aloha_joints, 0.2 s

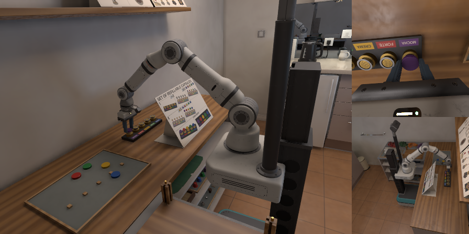R joints -4 44 86 -1 43 6, 697 47 65, 12 0 -99, 3 100 0, 40. Torso joints 484. Base. Camera -135 900 625, 47 -79 -40, -87 -48 -8
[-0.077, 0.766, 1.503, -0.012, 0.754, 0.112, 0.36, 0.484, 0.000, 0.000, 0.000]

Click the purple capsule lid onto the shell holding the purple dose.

[-0.077, 0.780, 1.504, -0.012, 0.740, 0.113, 0.28, 0.484, 0.000, 0.000, 0.000]
